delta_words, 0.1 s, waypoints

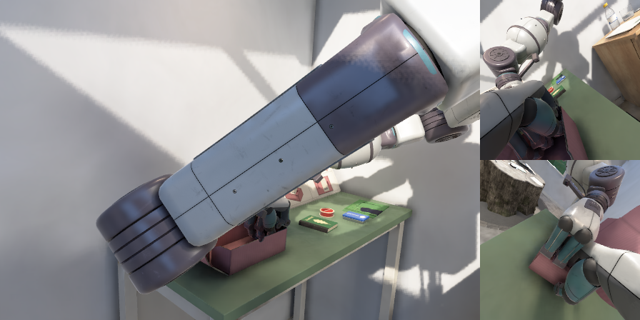R 83 443 1041, -8 99 9, -73 0 -68, 4, tips 21 48 151, 29 72 153, 6 72 153. L 117 425 992, 17 94 29, -70 32 -63, 0, tips 24 -52 152, 30 -52 80, 8 -46 81. Base. Camera 1267, 1 21 98, 100 -3 0

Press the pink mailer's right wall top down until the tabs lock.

R left 1 down 2 away 2 tipaway 0 close 3t503507499i501492497m500492496 L right 3 down 20 away 1 tipnear 1 tipright 1t503475489i500500500m500502498 B500500500
